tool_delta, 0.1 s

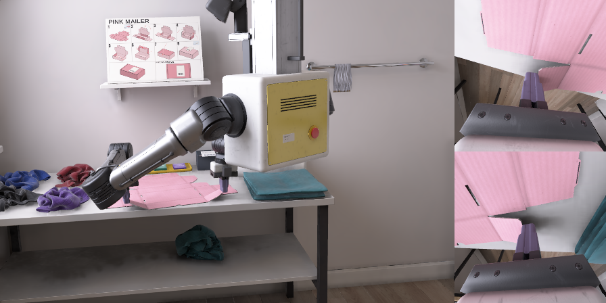R -30 554 1924, -4 100 -1, 95 4 30, 0. L -384 551 1811, 3 100 1, 95 -4 31, 0. Base. Camera 591, -1 21 98, 100 3 0

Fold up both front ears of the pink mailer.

R500490487501500500500 L500511491498500501500 B500500500
